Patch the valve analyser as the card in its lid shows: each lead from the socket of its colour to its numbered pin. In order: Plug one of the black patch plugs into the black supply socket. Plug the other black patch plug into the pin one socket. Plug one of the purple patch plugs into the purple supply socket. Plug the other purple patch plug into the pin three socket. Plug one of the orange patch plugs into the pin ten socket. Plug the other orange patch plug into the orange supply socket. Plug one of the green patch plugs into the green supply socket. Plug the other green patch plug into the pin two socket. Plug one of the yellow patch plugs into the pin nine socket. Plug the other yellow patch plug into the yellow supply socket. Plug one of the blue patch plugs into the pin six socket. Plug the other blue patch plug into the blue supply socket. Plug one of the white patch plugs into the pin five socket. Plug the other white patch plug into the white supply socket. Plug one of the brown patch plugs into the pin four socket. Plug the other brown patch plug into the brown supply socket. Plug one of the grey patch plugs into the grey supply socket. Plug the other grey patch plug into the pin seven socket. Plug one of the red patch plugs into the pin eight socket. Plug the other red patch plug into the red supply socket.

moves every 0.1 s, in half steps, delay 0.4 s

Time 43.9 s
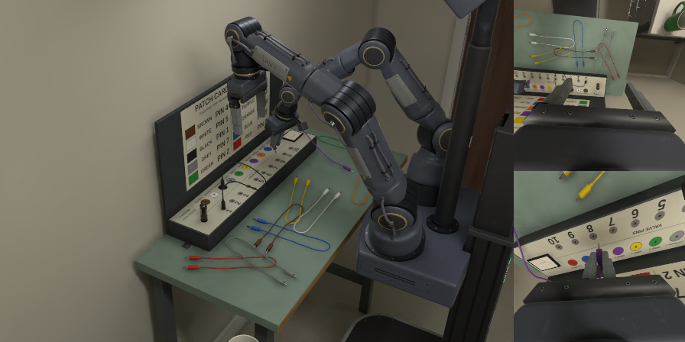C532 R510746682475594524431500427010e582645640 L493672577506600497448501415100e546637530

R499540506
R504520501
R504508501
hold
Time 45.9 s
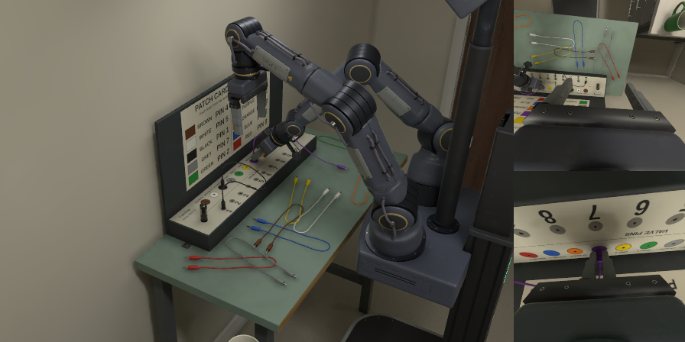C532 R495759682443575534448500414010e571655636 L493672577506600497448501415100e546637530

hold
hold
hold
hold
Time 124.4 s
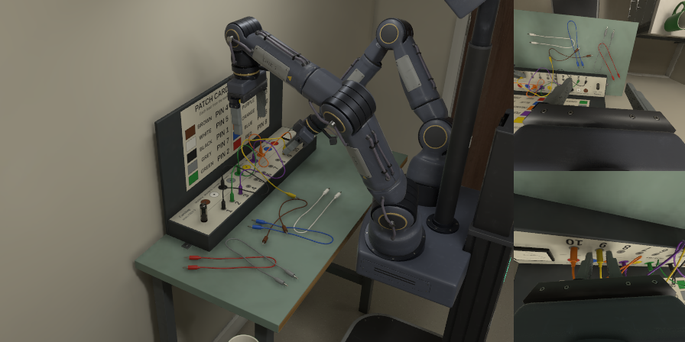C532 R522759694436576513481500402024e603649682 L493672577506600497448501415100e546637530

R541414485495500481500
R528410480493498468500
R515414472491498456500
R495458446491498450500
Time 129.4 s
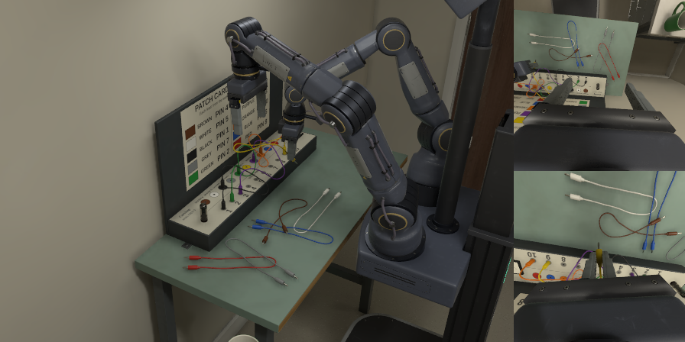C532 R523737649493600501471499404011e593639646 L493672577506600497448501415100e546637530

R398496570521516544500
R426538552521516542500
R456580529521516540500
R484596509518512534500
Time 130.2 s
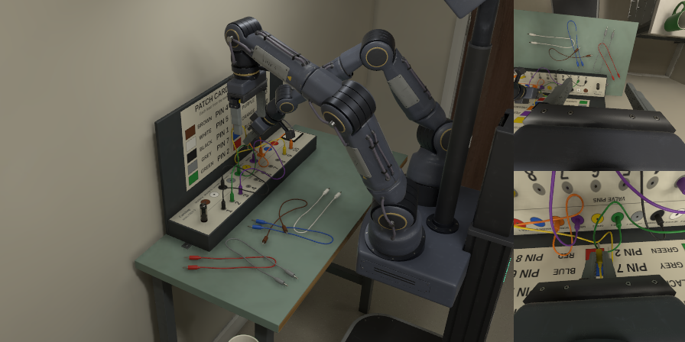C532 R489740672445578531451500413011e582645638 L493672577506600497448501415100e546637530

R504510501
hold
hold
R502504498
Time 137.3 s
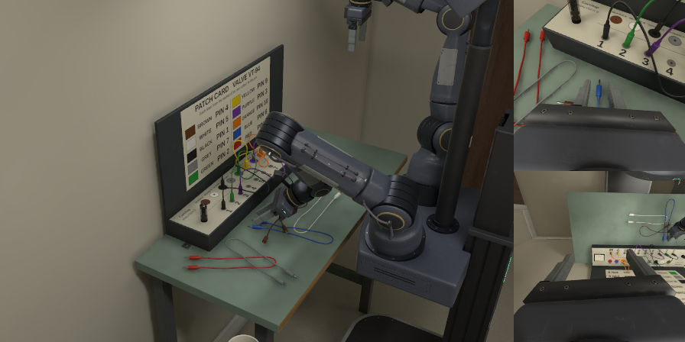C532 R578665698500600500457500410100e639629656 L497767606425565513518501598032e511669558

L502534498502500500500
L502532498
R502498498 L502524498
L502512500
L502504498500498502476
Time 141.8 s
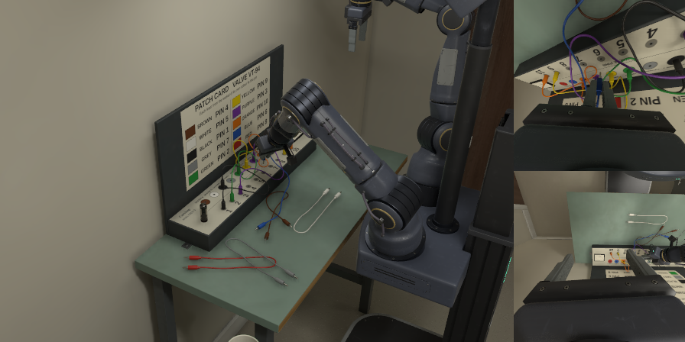C532 R578665698500600499457500410100e639629656 L503748663469578554412499452010e527652571

hold
hold
hold
L500508498
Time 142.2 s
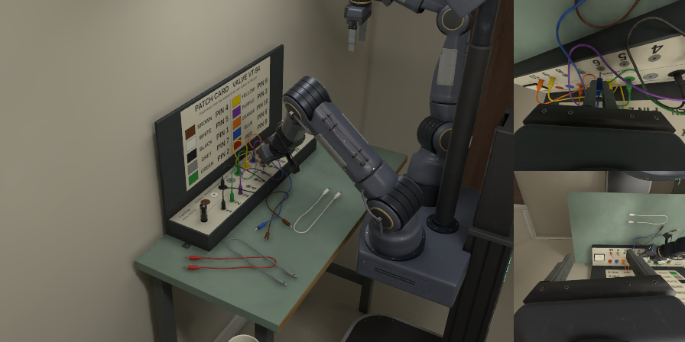C532 R578665698500600499457500410100e639629656 L503753663467577555414500449010e528653574

L500516498498500500500
L500524498
L500524498
L500524498
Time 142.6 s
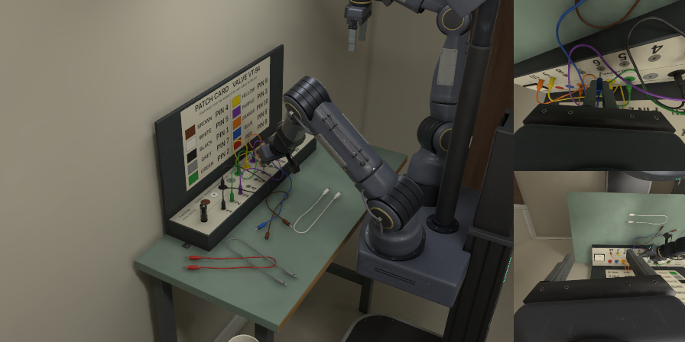C532 R578665698500600499457500410100e639629656 L504753663467577555414500449010e528653574

L501526496
L501530496500500500500
L503534496
L503528496
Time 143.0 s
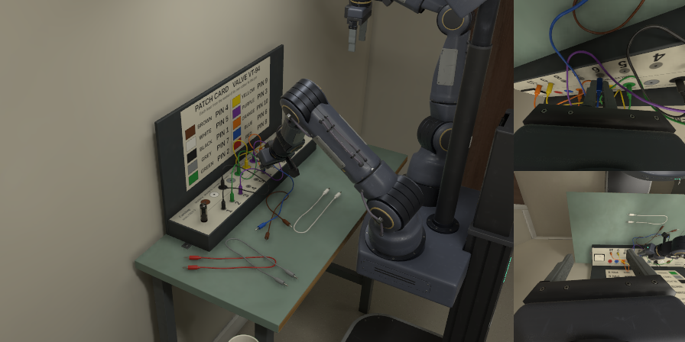C532 R578665698500600499457500410100e639629656 L503757663467577554414500449010e526656576

L503526496
L501514496
L500502498
L500498498
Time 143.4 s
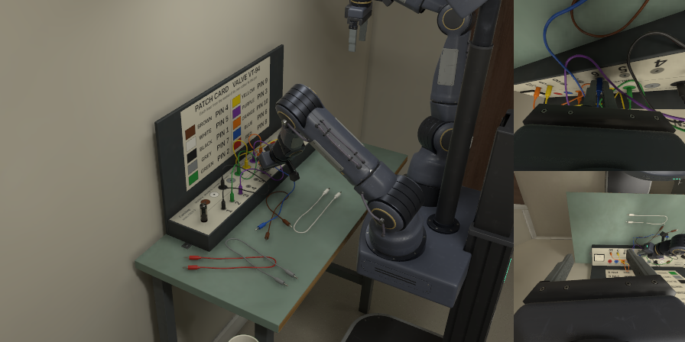C532 R578665698500600500457500410100e639629656 L503759663466576556414499449010e523659575

hold
hold
L502498498500500500514
hold
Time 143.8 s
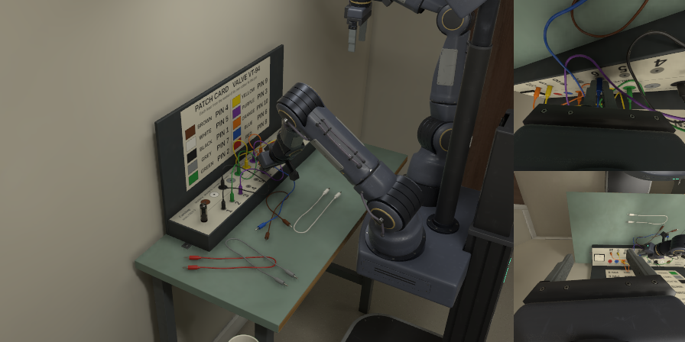C532 R578665699500600499457500410100e639629656 L503759663467577555414500449010e524658576

hold
hold
hold
hold
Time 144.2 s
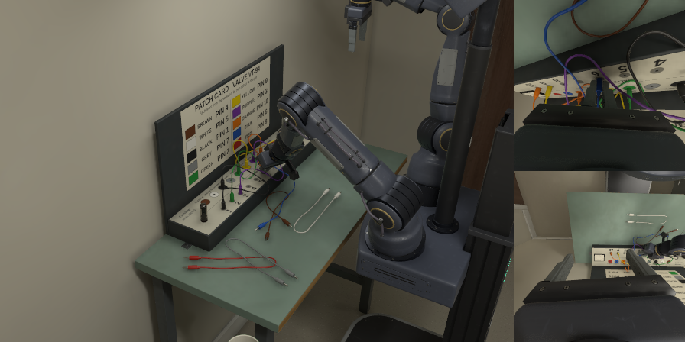C532 R578665698500600499457500410100e639629656 L503759663467577555414500449010e525658576

L501498496
L506486489498500500500
L512472480
L520452467498502500500
L524438457496504499508
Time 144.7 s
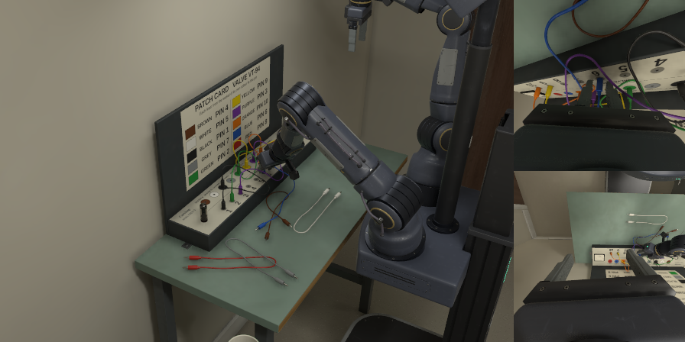C532 R578665698500600499457500410100e639629656 L503759663467577555414500449024e525658576

L523430461492506497500e528454444
L522432469489510494500
L519434475485514491500
L518428477477520490500
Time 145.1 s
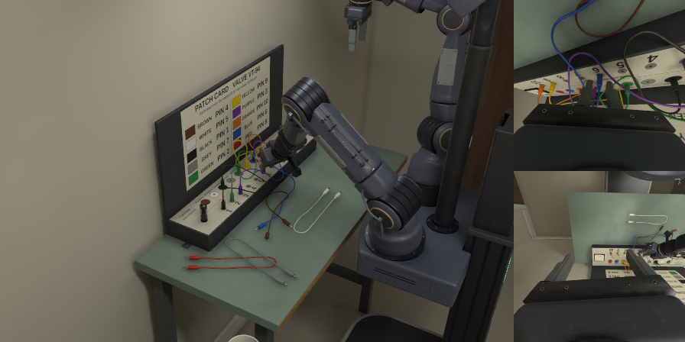C532 R578665699500600499457500410100e639629656 L505754659468578554414500449024e528652572

L525420476468528486500
L542430459462534485500
L558446433456538484500
L566458410451540487500
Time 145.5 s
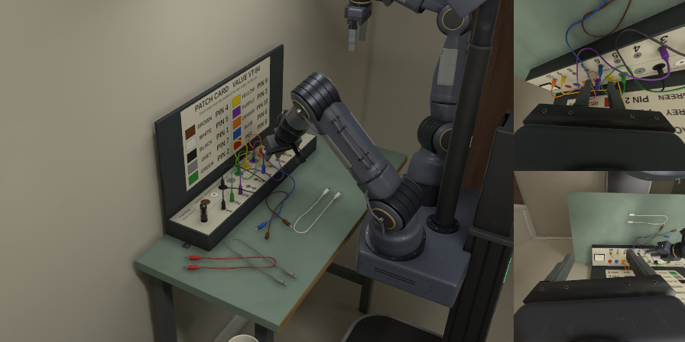C532 R578665698500600499457500410100e639629656 L509740653474582550411499455032e531646560

L564468400451540491500e511490484
L546478390450540495500e511490484
L520488384449540499500e509492485
L489506386449540503500e499500496
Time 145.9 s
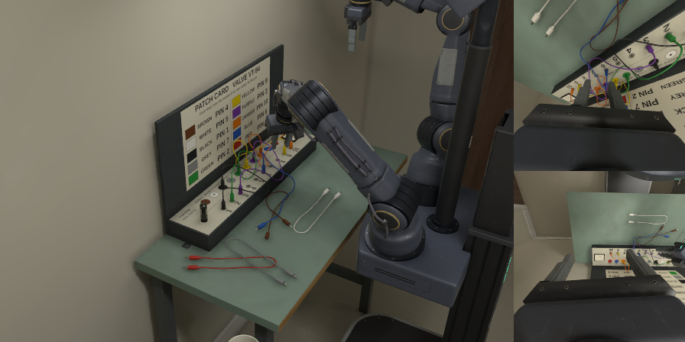C532 R577665698500600499457500410100e639629656 L517726644491595531403499476032e529646552

L469526399450538507500
L451556431450538509500
L445580464453538512500
L440596485454536516500
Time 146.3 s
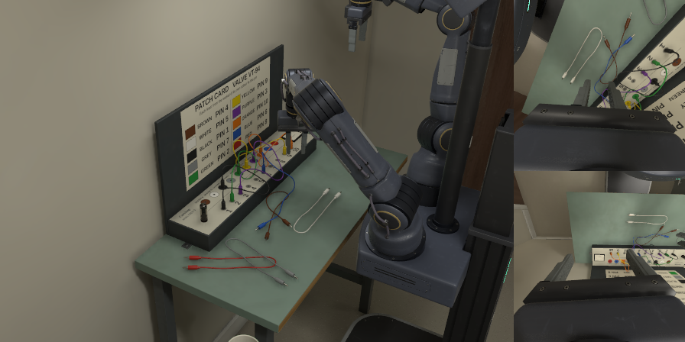C532 R578665698500600499457500410100e639629656 L526721623500600499400500504032e532643548

L439600491458536519500
L438600495460536521500e465570595
L440600498461536524500e474576593
L451594500467534525500e483572586
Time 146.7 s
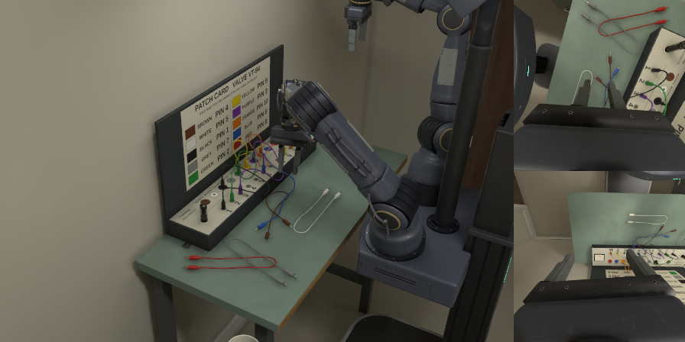C532 R578665698500600500457500410100e639629656 L518731609490594467405501531032e527648555

L466586498474530522500
L482568499483522517500
L494550501490514512500
L498530500495508507500
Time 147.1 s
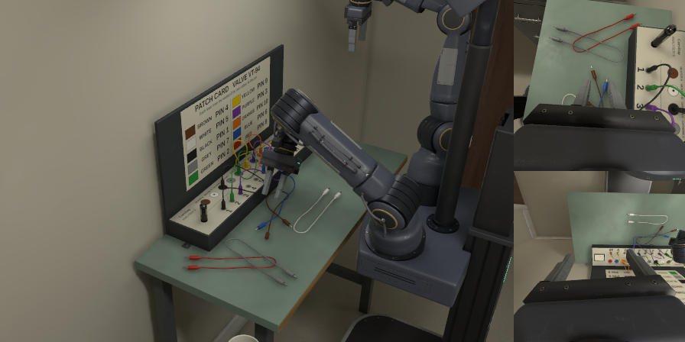C532 R578665698500600500457500410100e639629656 L506751608468579447415501553032e520662573

hold
hold
hold
L502506498500500500492
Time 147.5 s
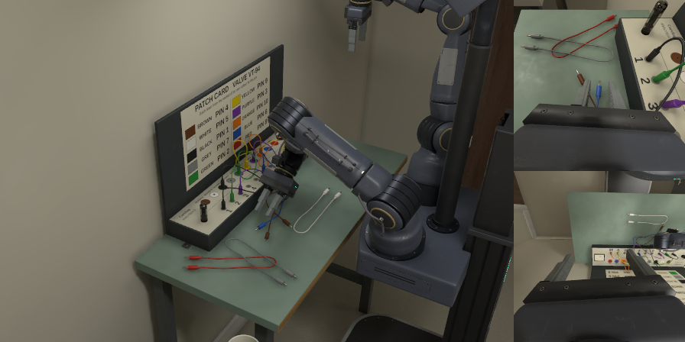C532 R578665698500600500457500410100e639629656 L501765608451565443425501566032e519672586

L502516498
L500528498
L500534498502500502500
L500534498
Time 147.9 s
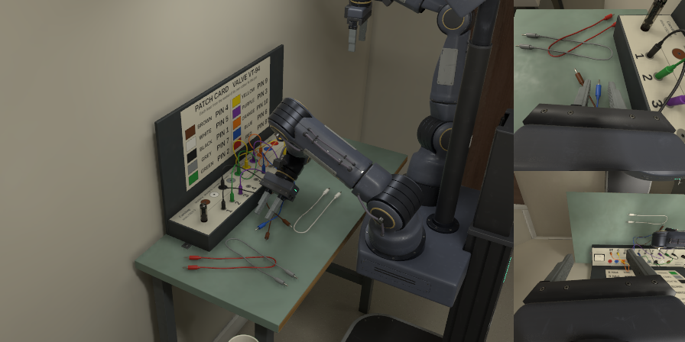C532 R578665698500600499457500410100e639629656 L501767608449564443426500567032e519674587

L502524500
L502512498
L500504498500502500476
hold
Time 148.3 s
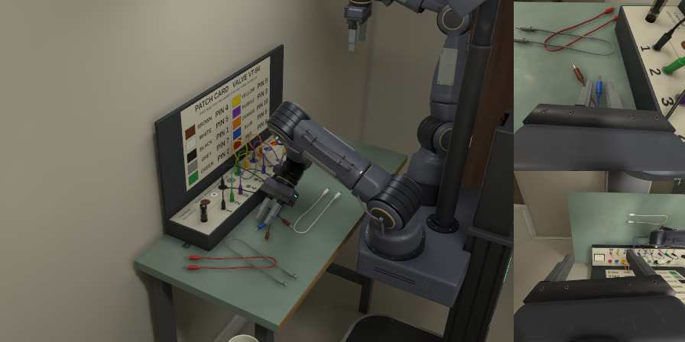C532 R578665699500600499457500410100e639629656 L501773607448564443426500567024e519677589

hold
hold
hold
hold
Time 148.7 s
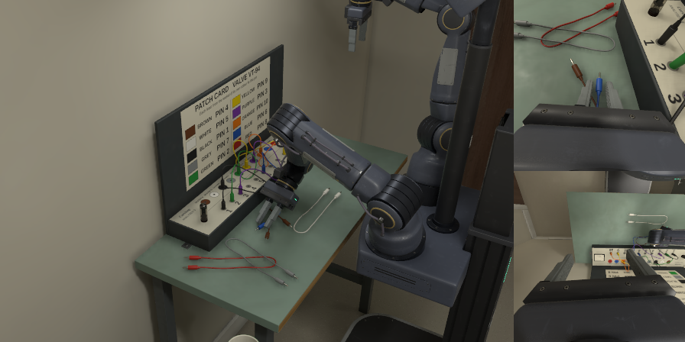C532 R578665698500600499457500410100e639629656 L501775608448564443426500567024e519679591

L503498496502498498500
L503484496505494497500e493492483
L502466500507490493500
L500436510514482488500
L504414523521472483500
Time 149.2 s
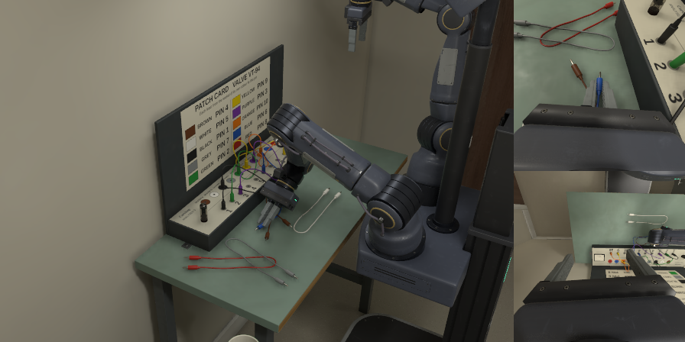C532 R578665699500600499457500410100e639629656 L501776608448564444426500568011e519679591

L506406546530466481500
L508410568534462482500e502472468
L508418581533460484500
L509418587535460484500
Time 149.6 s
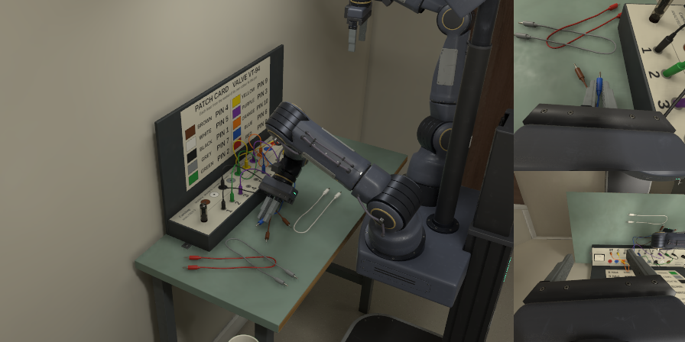C532 R578665699500600499457500410100e639629656 L501769608455569444422500562011e518675585

L510424593539460487500
L511432601543458489500
L511448610544456493500
L513460614543458497500
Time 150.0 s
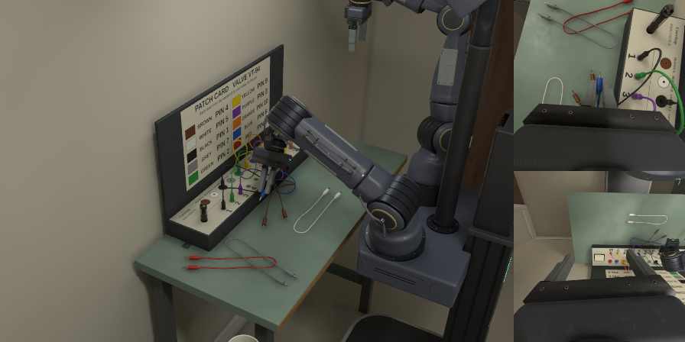C532 R578665698500600499457500410100e639629656 L503751621479585452408499539011e518667578

L513470622543458499500e508516534
L513478624542458501500e510518538
L510484626542458505500e515516539
L510482628543458510500e523510543
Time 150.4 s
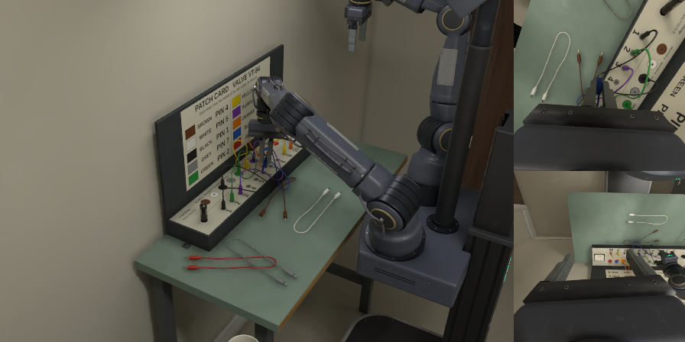C532 R578665698500600499457500410100e639629656 L504737642497597475401500511011e520666580

L508482627542458513500e529508546
L507482623542456517500e534506549
L504494614541456521500
L503510600539456523500
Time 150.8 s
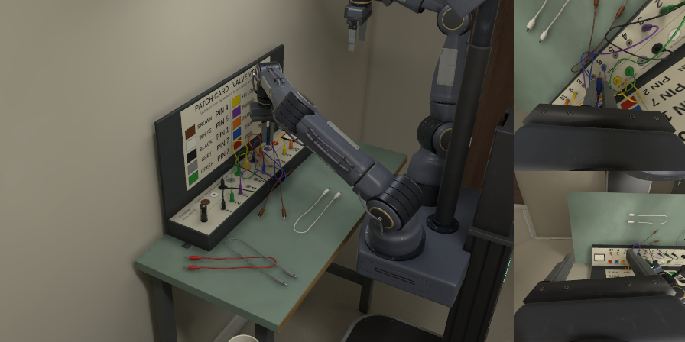C532 R578665699500600499457500410100e639629656 L507732667500600504402500481011e523669588

L502548567536458525500
L502578535534460526500
L500592510528468525500
L500584498519476520500
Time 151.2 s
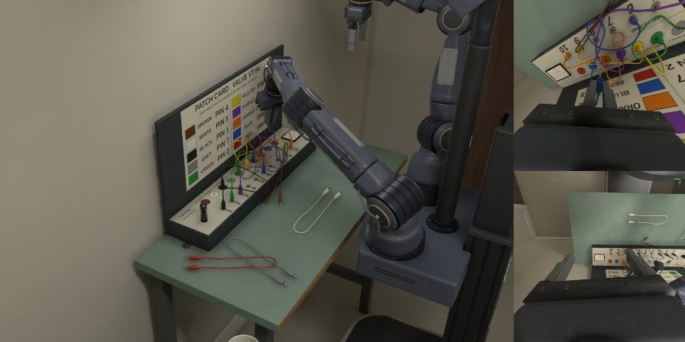C532 R578665699500600499457500410100e639629656 L508729693484594529413500452011e530670598

L501568494510486512500
L501548494e505520517
L499524496
L499508496
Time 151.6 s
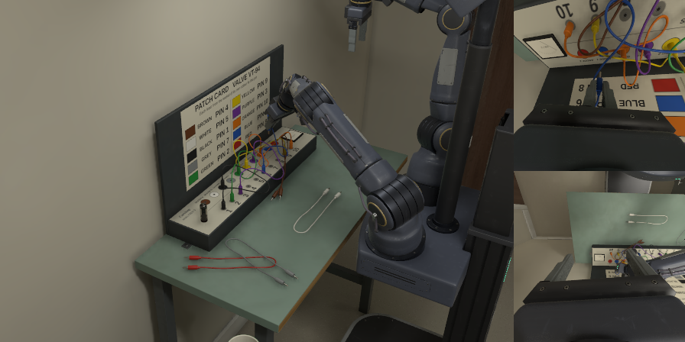C532 R578665699500600499457500410100e639629656 L508742703458581542429500429011e537669604

hold
hold
hold
L501506496
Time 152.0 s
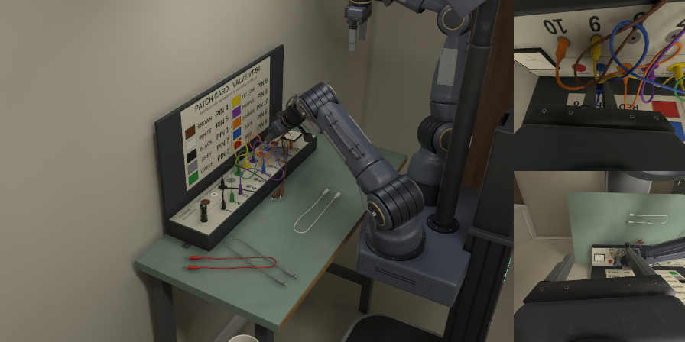C532 R578665699500600499457500410100e639629656 L508753702452577542434500425011e540672608

L501514496502500500500
L501518496
L500516498
hold
hold
